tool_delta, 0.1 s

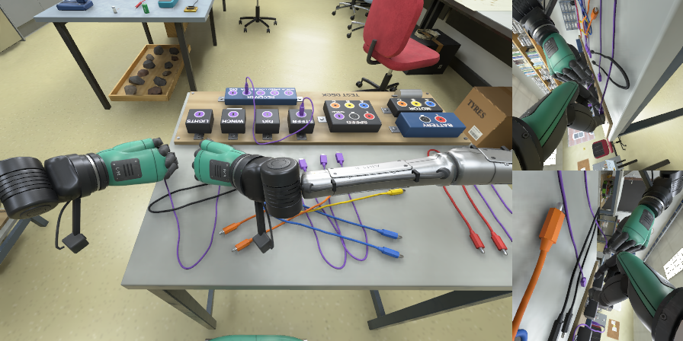R -77 364 328, -3 56 83, -100 -5 -1, 12, tips 15 27 124, 15 66 125, 7 43 74, -10 40 66, -21 39 60. L -192 360 328, 1 55 83, -100 4 -2, 2, tips 14 -35 124, 16 -60 126, 7 -45 64, -10 -43 56, -22 -42 51. Base. Head 0 40. Camera 400, 0 77 64, 100 0 0

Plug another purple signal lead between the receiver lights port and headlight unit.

R507500504500500500500t500500500i500500500m499500500r500499500l500500500 L500501500500500500498t501493498i501508497m500500500r500499499l500500499 B500500500 E501500
